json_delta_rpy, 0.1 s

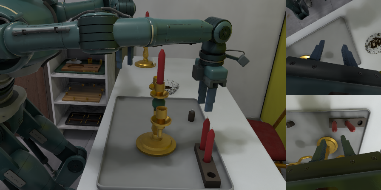R 614 -267 183, 0 1 -100, 12 -99 -1, 40. L 389 69 191, 0 0 -100, 71 70 0, 48. Base. Camera 372 -948 519, 8 91 -41, 100 -7 4

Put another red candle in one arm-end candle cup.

{"right": {"position": {"x": 0.9, "y": -0.9, "z": -2.2}, "rotation": {"roll": 0.0, "pitch": 0.0, "yaw": 0.2}}}
